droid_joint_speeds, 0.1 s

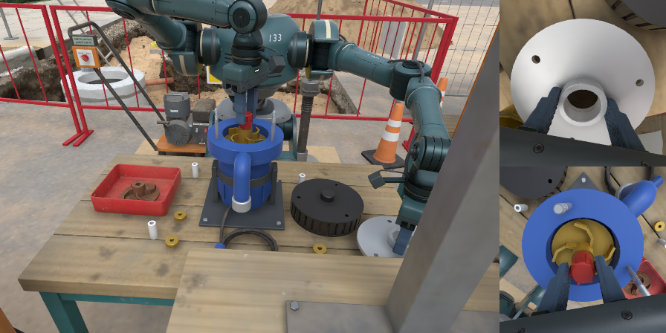R joints 123 13 -106 88 -58 85 10, 434 -5 972, 0 0 -100, 86 -52 0, 32. L joints 89 36 -100 51 -84 81 -106, 606 341 777, 0 0 -100, -86 50 0, 56. Torso joints 263. Base. Camera 1110 24 1260, -85 -2 -53, -4 100 3

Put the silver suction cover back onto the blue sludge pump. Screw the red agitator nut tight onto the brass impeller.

[0.23, -0.10, -0.30, -0.02, 0.25, -0.17, 2.14, 1.00, 0.00, 0.00, 0.00, 0.00, 0.00, 0.00, 0.00, 0.58, 0.000, 0.000, 0.000, 0.00]
